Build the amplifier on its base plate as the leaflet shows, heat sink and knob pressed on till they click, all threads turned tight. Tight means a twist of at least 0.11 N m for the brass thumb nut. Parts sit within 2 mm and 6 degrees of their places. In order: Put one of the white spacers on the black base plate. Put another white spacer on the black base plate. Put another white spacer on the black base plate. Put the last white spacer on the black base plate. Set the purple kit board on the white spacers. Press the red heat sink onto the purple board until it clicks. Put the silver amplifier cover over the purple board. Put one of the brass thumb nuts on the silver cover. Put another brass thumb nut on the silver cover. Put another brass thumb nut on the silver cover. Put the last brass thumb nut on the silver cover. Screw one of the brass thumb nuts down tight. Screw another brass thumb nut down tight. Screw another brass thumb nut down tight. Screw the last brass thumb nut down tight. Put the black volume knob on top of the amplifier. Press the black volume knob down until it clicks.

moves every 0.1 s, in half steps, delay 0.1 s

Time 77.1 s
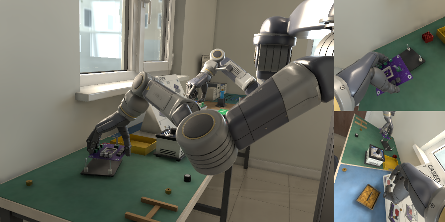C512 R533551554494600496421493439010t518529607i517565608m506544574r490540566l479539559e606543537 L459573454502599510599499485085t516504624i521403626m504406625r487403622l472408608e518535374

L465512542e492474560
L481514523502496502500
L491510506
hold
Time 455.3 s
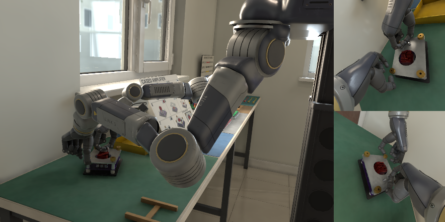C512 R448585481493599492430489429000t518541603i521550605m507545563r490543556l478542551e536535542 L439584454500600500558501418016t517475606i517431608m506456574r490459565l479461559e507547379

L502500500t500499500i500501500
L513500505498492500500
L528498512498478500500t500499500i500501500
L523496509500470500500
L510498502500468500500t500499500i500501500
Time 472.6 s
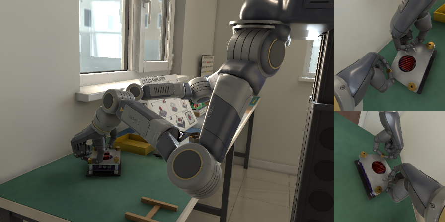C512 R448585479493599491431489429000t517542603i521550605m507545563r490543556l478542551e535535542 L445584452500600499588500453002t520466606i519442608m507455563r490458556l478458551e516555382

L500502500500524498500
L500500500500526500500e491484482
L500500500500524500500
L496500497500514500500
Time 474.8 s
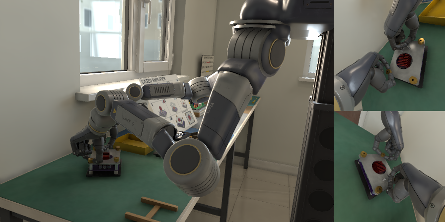C512 R449585479493599491431489429000t516542603i521550605m507545563r490543556l478542551e535535542 L445584452500600500577500436007t520469606i518440608m507455563r491458556l478458551e514552378

Lt498502500i499495500m500500506r499501505l501502505
R504530511 Lm500500506l500501503
Li500501500m500500505r500500502
Lt500499500m500501504r500500502l500500502
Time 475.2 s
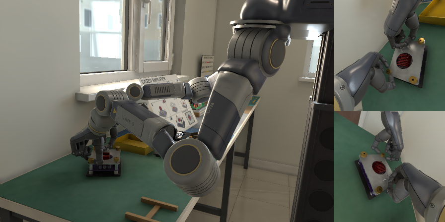C512 R449585479493599491431489429000t516542603i520551605m507545563r490543556l478542551e536535542 L445584452500600500577500436015t518474606i517432608m507456570r490460561l479461556e514552378

Lr500500502
Lr500500502
Lr500500502l501500502
Rt502499502i500499501r499501499 Lr500500502
Rm500499502r499500501l501500501 L498502500
Rt502498502i500500501m500499503r500499503l501499502 L495502497
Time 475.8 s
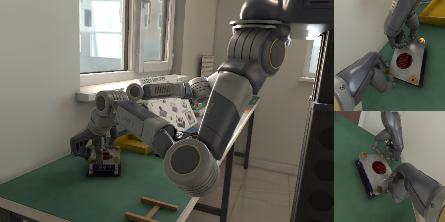C512 R449585479493599491431489429000t516541603i520551605m507545563r490543556l478542551e536535542 L445584452500600500577500436013t518473606i517433607m507457574r490460565l479461559e514552378

Rt502500502i500498501m499499504l501499503 L495502497
Rt502503501i501496500m500500501 L496500497
Rt502504501i501495500m500500499r500500499l500501499
Rm500500497r500501498
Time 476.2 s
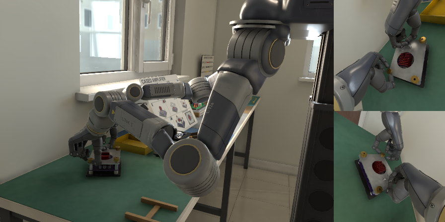C512 R448585480493599492431489429000t516542603i521551605m507544566r490542559l479541554e536535542 L444584451500600500577500436013t518473606i517433607m507457574r490460566l479461559e514551378

Rm500501497l500501498
Rt502504500i499494499r500501498
hold
hold
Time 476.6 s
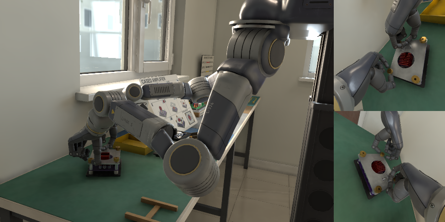C512 R449585480493599492431489429000t516542603i520551605m507545563r490543556l478542551e536535542 L444584451500600500577500436013t518473606i517433607m507457574r490460566l479461559e514551378

L500502502
L502502502
R504530509 L503500505
hold
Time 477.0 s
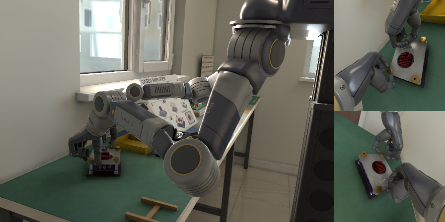C512 R449585480493599492431489429000t516542603i520551605m507545563r490543556l478542551e536535542 L445584451500600500577500436013t518473606i517433607m507457574r490460566l479461559e514552378

L502502502
L502502502
hold
hold
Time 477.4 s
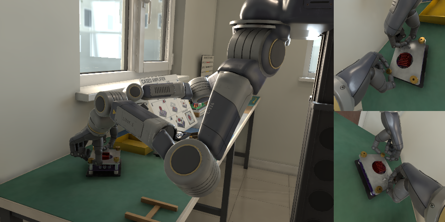C512 R449585480493599491431489429000t516542603i520551605m507545563r490543556l478542551e536535542 L445584452500600500577500436013t518473606i517433607m507457574r490460566l479461559e514552378

Lt500496500i500504500
Lt500495500i500505500
Li500499500
Li500499499
Lt500498498i501506497r500500499
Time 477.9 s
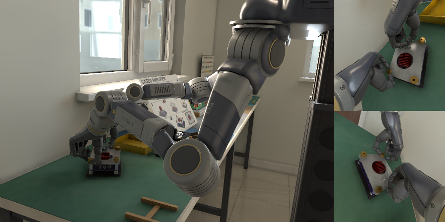C512 R449585480493599491431489429000t516542603i520551605m507545563r490543556l478542551e536535542 L445584452500600500577500436009t518469606i517433608m507457574r490460566l479461559e514552378

Lt501491495i503514494m500500497r500500497l500500498
Lt502483491i504520490l500500497
Lt502482490i503516491m500500497r500500497
Lt502481490i503518491m500500497r500500497l501499497
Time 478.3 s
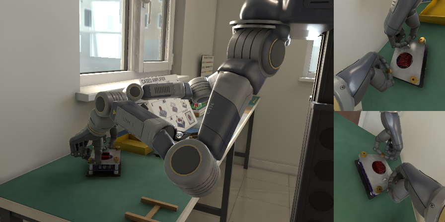C512 R449585480493599491431489429000t516542603i520551605m507545563r490543556l478542551e536535542 L445584452500600500577500436003t518466605i518440605m507457571r490460563l479461557e514552378

Lt502481489i504518490m500500497r500500497
Lm500500497r500500497l501499498
Lt500483490i503517490m500500497r500499497l500500498
Lt500487492i503514492m500500497l500500498
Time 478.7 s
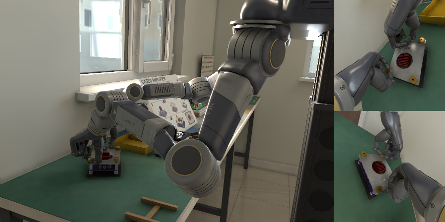C512 R449585480493599491431489429000t516542603i520551605m507545563r490543556l478542551e536535542 L445584452500600500577500436002t519466606i518440607m507457567r490459559l479460554e514552378

L498502500498502500500t501483490i504517490m500500497r500499498l500500498
L498502502498510500500t501481488i504519488m500499498r500499498l500499498
L498502500500516500500t501483490i504517490m500499498
L498502500500520498500t500481488i504518488m500499499r499499499
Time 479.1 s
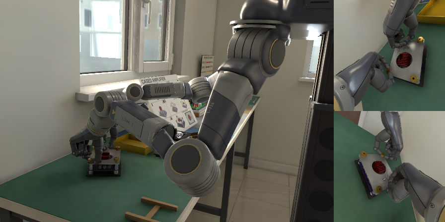C512 R449585480493599491431489429000t516542603i520551605m507545563r490543556l478542551e536535542 L445584452499600500573501431003t520466606i518440607m507456564r490458557l479459551e514551378

L498502502498520498500m500499499r499499499l500499500
hold
hold
hold
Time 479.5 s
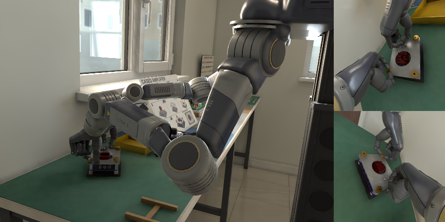C512 R449585480493599492431489429000t516542603i520551605m507545563r490543556l478542551e536535542 L445584452500600500567500425004t518466606i518440606m507455563r490457556l478458551e512550377

L500502502500508500500
L500502502498516500500
L500502502498518498500
L500502502500518498500t501483490i504517489
